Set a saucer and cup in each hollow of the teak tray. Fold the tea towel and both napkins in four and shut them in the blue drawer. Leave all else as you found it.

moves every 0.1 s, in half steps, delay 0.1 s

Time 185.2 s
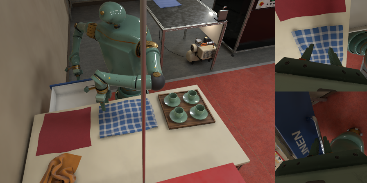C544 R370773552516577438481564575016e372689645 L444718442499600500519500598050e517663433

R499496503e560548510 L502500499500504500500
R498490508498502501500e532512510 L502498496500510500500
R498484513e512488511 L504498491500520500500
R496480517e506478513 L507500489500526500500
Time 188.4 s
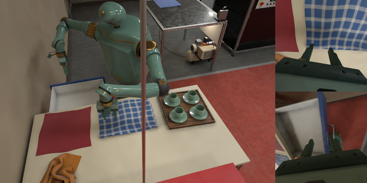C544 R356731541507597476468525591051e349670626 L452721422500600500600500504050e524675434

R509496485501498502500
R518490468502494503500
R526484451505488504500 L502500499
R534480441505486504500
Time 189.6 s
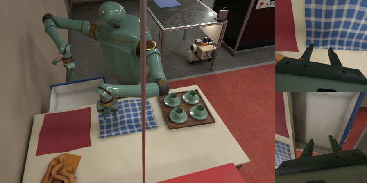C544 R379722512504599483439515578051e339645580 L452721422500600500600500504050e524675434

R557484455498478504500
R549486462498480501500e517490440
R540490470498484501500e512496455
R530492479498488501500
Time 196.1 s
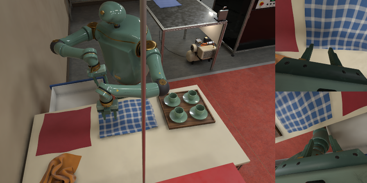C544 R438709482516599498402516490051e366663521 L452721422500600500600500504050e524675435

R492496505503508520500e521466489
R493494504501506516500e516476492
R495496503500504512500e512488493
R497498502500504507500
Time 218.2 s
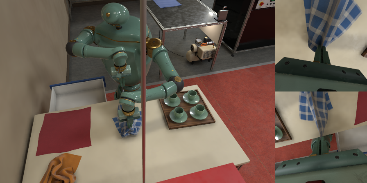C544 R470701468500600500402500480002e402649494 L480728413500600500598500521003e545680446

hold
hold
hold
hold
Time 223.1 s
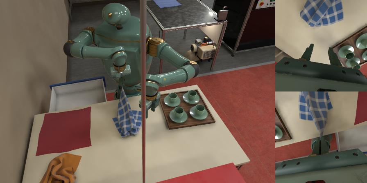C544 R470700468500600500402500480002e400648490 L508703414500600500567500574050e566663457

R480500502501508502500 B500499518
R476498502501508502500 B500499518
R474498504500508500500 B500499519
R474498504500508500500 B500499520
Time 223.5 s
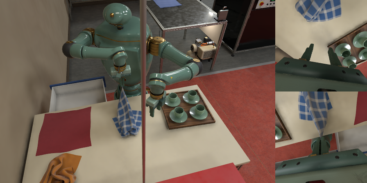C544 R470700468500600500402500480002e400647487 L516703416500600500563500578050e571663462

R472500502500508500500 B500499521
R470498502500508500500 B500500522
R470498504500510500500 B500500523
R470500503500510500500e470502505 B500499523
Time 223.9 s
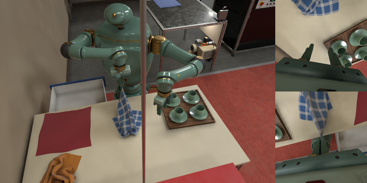C544 R470700468500600500402500480002e399646483 L526703419500600500558500582050e577663468

R468500503500510500500e470504505 B499499523
R466498505502510500500 B499499524
R468498506500510502500 B500499525
R468500503500510502500 B500499525
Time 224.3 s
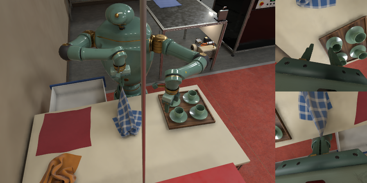C544 R470700468500600500402500480002e397646479 L536703424500600500552500585050e583663476

R468500503500510500500 B500499525
R466498504500510500500 B500499525
R466498503500510500500 B500499525
R466498503500510500500 B500499525
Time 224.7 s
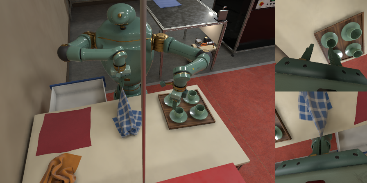C544 R470700468500600500402500480002e397645475 L546703429500600500545500589050e590663484

R468500504502510500500 B500499525
R468500504502510500500 B500499525
R468498503500510500500 B500499524
R468498504500510502500e472502507 B500499524
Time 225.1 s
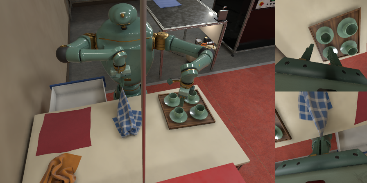C544 R470701468500600500402500480002e397644471 L556704435500600500538500592050e595663493

R468498504500510502500e472504506 B500499523
R470500503500508500500e469502507 B500499523
R472500503500508500500 B500499522
R471498503500510500500 B500499522
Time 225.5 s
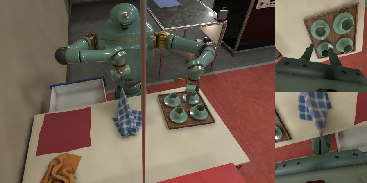C544 R469701468500600500402500480002e396645467 L564704441500600500532500595050e600663502

R471498502500510500500 B500499521
R473498502500508500500 B500500520
R475500504500506500500 B500500519
R477500504500506502500 B500499518
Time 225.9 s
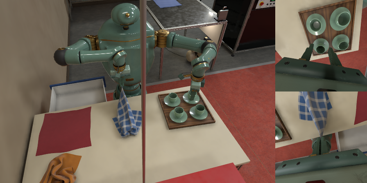C544 R469700468500600500402500481002e396644464 L571703447500600500526500597050e603663510

R477500504500508502500 B500499517
R477498501500508500500 B500499516
R481498502500506500500 B500500515
R483500502500504500500 B500500514
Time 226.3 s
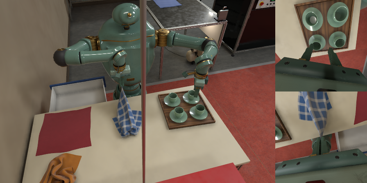C544 R469700468500600500402500481002e397643461 L577703452500600500521500598050e605663517

R485500502500504500500 B500499512
R483498502500506500500 B499499511
R485498502 B500500510
R489498503500504500500 B500500509
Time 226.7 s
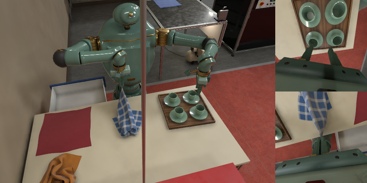C544 R469700468500600500402500481002e397643460 L580704455500600500518500598050e607663522

R492500500 B500500507
R491500502 B500500506
R493498502500502500500 B500500504
B500500503
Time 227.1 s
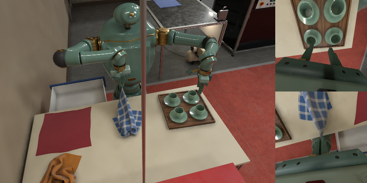C544 R469700468500600500402500480002e397643459 L583703458500600500515500599050e608663525

R497500501
hold
hold
hold
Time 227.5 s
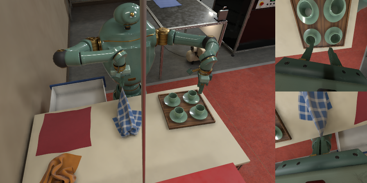C544 R469700468500600500402500481002e397643458 L584703458500600500515500599050e608663526

hold
E495497
E476484
E452468
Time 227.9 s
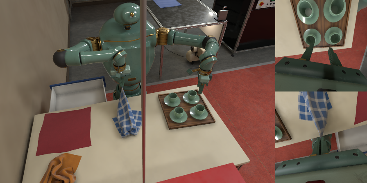C544 R469700468500600500402500481002e397643458 L584703458500600500515500599050e608663526

E439459
E448466
hold
hold
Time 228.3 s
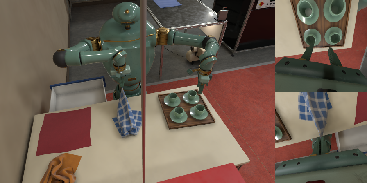C544 R469700468500600500402500481002e397643458 L584703458500600500515500599050e608663526

hold
hold
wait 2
R500498500
R502498488498496500500
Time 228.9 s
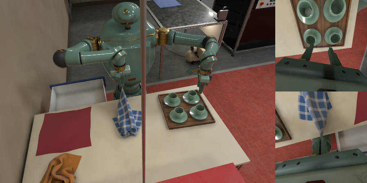C544 R469700468500600500402500481002e397643458 L584703458500600500515500599050e608663526

R505496472496492500500
R508494458496490500500
R510492448494486500500
R512490442492484500500
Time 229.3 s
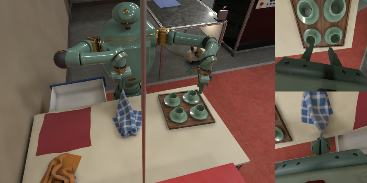C544 R470700463500600498403500476002e398644458 L584703458500600500515500599050e608663526

R512490442492484500500
R512492442492486500500
R512492442492486500500
R512490442492486500500
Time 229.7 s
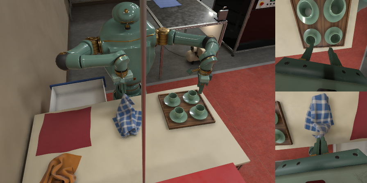C544 R474698449501600493407498464002e400646457 L584703458500600500515500599050e608663526

R512490442492484500500e518520491
R514492443492484500500
R512492442492484500500
R512492442492484500500
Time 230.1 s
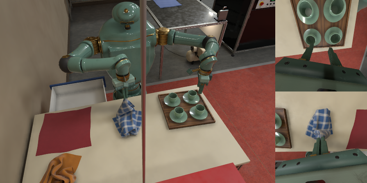C544 R477696436502599488412496453002e404649455 L584703458500600500515500599050e608663526

R512494442492486500500
R512498442490484500500
R512502440488484500500
R510506440486482501500
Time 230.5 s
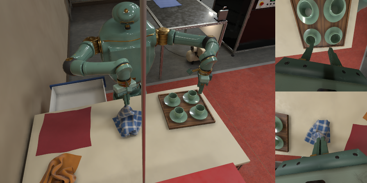C544 R480696423504598483418493443002e408653454 L584703458500600500515500599050e608663526

R510508442486482503500
R510508442486482503500
R510510442486482501500
R510512440486482501500
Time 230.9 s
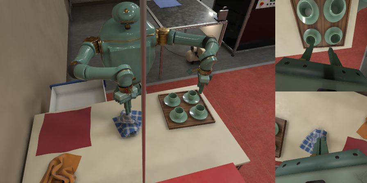C544 R482697412504597476425487435002e413657452 L584703458500600500515500599050e608663526

R510512442486482501500
R512510442486482501500
R512510442484482503500
R512516442484480503500
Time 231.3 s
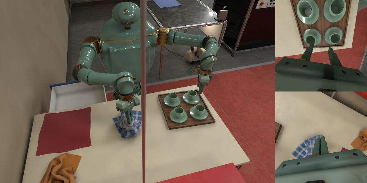C544 R485700399507595468435480427002e418662452 L584703458500600500515500599050e608663526

R512520446486480503500
R510528452488482504500
R508536456488484504500
R507544466490484504500
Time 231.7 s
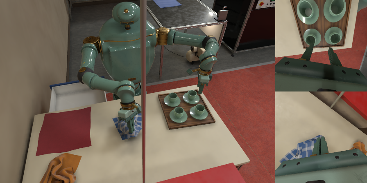C544 R487706386509591460448470420002e424667452 L584703458500600500515500599050e608663526

R507548472492486504500
R507552476494488504500
R507552480494488504500
R507554480494488504500
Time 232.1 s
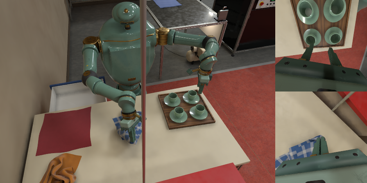C544 R488716381510590457456466417002e429673452 L584703458500600500515500599050e608663526

R505552480496488506500
R505548482496488506500
R505542484494490504500
R504532488496492502500
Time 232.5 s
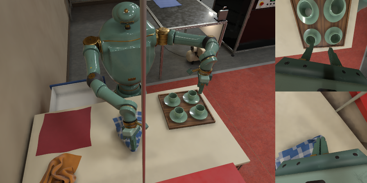C544 R490728376511589456466461414002e434678454 L584704458500600500515500599050e608663526

R502522492498494502500
R502512496
hold
hold
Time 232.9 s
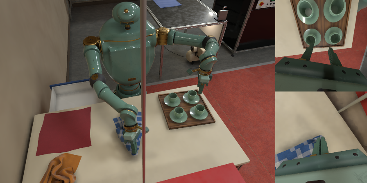C544 R490733375511589455470460414002e438680455 L584704458500600500515500599050e608663526

R500498502498500500500
hold
hold
R500498500500500500540
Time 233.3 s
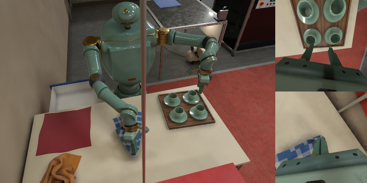C544 R490733375511588454470459414002e437680455 L584704458500600500515500599050e608663526

R500498500500500500540
R500498502500500500534
hold
hold
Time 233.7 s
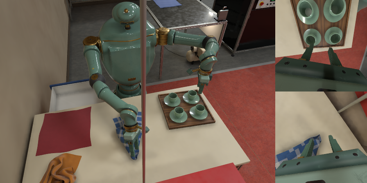C544 R490733375511588454470459414050e437680455 L584704458500600500515500599050e608663526

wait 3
R496484506504498500500
R492470512506494502500
R487456518508492504500
R483452523512490506500
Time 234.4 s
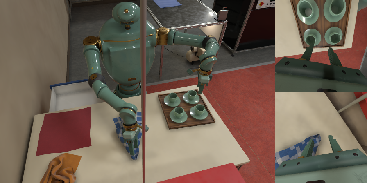C544 R489730376511589456472461412050e435679454 L584704458500600500515500599050e608663526

R473454527514486509500
R465462533516482511500
R454476538516478509500
R450486540516476509500
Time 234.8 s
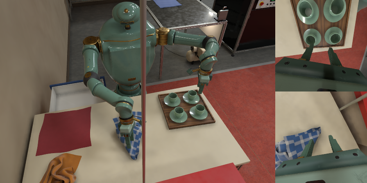C544 R485721380510593464481466408050e429675453 L584704458500600500515500599050e608663526

R448492540516476511500e446494498
R448490542516476511500
R448490542516476509500
R448490540516476509500
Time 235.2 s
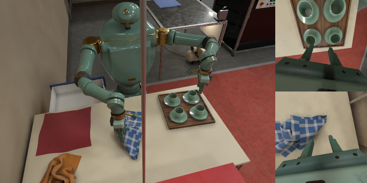C544 R473718389508597477502477403050e417674452 L584704458500600500515500599050e608663526

R452492538516478509500
R457494534514482509500
R465496527512486506500
R475496519508488504500
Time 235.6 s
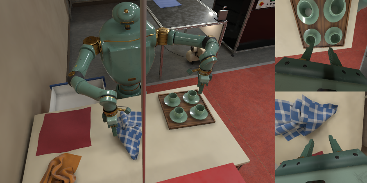C544 R463716397504599487518487403050e408673453 L584704458500600500515500599050e608663526

R488496512
R496498506502498502500
hold
R500500500
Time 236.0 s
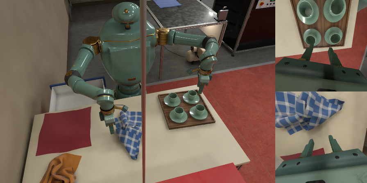C544 R460716400503600491524491403050e405673453 L584703458500600500515500599050e608663526

L496500500
R500500508502500500500 L484502497
R499502516502498500500 L468504495
R497504520502496500500 L452508492500498500500
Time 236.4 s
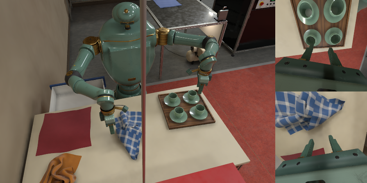C544 R460716400503600492524492403050e405673453 L582704458500600500515500599050e608663525

R497506526502496502500 L438510490
R499506528504496502500 L434512487500498500500
R499506528 L434512487
R497506528504496500500 L432512487500498500500
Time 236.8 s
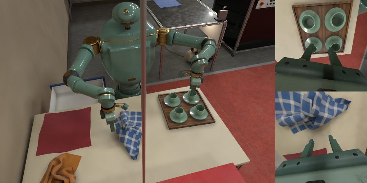C544 R459717405502600494527493404050e402673454 L570706456500600500514500599050e605663519

R497504528504496500500 L432512487
R499504528504496502500 L432512487500498500500
R499504528504496502500 L434512487
R499506528504496500500 L434510487
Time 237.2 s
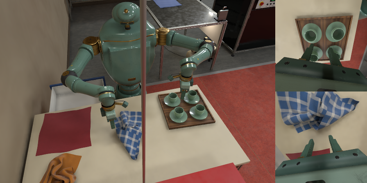C544 R459719411501600496529496405050e399674454 L556709453501600500513500599050e600664511

R499508528504496500500 L432510487500498500500
R499508528504496502500 L432512487
R499508526504496502500 L434514489
R501510526 L436518489500498502500
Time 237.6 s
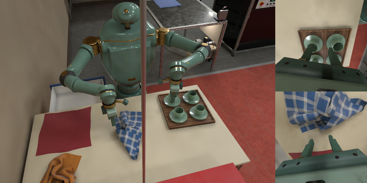C544 R459721417500600499532499405050e397674455 L541712450501600500511500599050e592664502

R501512526502496500500 L436520491
R501514528502496500500 L436526493498498500500
R501516528502496500500 L440530496498498500500
R501518526 L440534496
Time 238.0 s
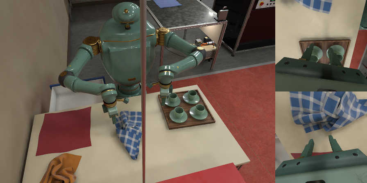C544 R459723422500600500535500406050e395676456 L528717448500600500510500599050e584666494

R501520524500498500497 L442532496500498500497
R503522524500496500500 L440532496
R503522524500496500500 L440534496
R503520524500496500500 L440534496498498500500
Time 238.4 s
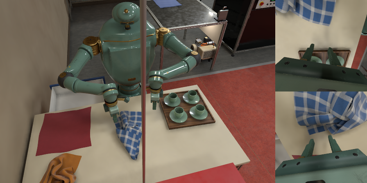C544 R459728427500600500537500407047e393678457 L515724446500600501509499600047e574669489

R503520524 L442534496
R501520522500498500500 L446530498
R501516520500498500500 L452526498500498502500
R501512516500498500500 L462520498
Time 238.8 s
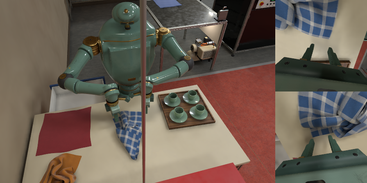C544 R459732432500600500539500408047e392681458 L502731445501600500508500600047e564674484

R502510510500498500500 L474514499
R500504506 L486508499
R500500504
hold
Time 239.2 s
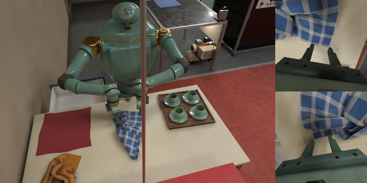C544 R460735434500600500540500409047e391683458 L496735445500600500507500600047e559676483

hold
hold
R500506500 L498506502
R502514500 L498514504
R502522500 L496522504500500498500
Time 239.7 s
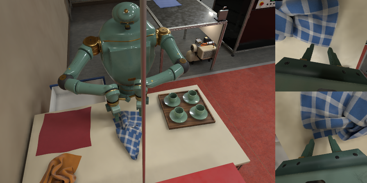C544 R460736435500600500540500408047e391683458 L496736445500600500507500600047e559677483

R502528500 L494526504
R500530502 L494530502
R500530502 L498530502
R500522500 L500522502498500500500
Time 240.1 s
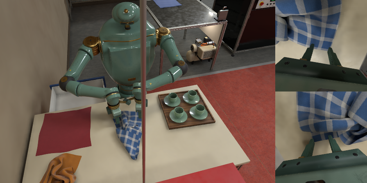C544 R460742435500600501540501408047e392687459 L495742445500600500507500600047e557680483

R500514500 L500514502
R500506502 L500506500
hold
hold
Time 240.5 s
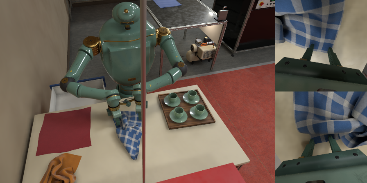C544 R460745435500600500540500409047e392689460 L495745445500600500507500600047e557682483

L500500502
R500500500 L500502502
R500504500 L500504502
R500506502 L500504500
R500504502 L500504500
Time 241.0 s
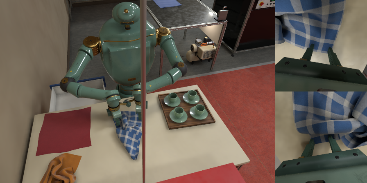C544 R460745434500600500540500408047e392689460 L495745445500600500507500600047e557683483

R500504502 L500506502
R500506500500500500497
R500508500500500500508
hold
